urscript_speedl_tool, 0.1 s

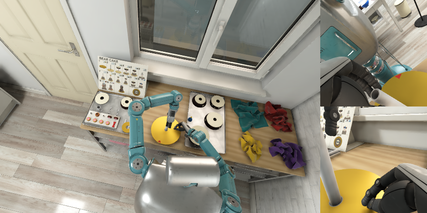R 207 1216 484, -68 74 1, 1 -1 100, 0, tips 14 52 122, 25 48 123, 6 44 67. L 137 1091 484, 0 100 0, 12 0 99, 26, tips 15 -26 125, 24 -67 126, 6 -68 126. Base. Camera 1263, 6 87 49, 100 -7 0

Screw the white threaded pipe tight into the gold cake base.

speedl(in_tool([0.000, 0.000, 0.000, 0.00, 0.00, 0.00]), a=5) # right
rq_move(255) # right
set_thumb([0.000, 0.000, 0.000]) # right
set_index([0.000, 0.000, 0.000]) # right
set_middle([0.000, 0.000, 0.000]) # right
speedl(in_tool([0.005, 0.001, 0.003, 0.04, -0.03, -1.90]), a=5) # left
rq_move(181) # left
set_thumb([0.000, 0.000, 0.000]) # left
set_index([0.000, 0.000, 0.000]) # left
set_middle([0.000, 0.000, 0.000]) # left
set_base([0.000, 0.000, 0.00])
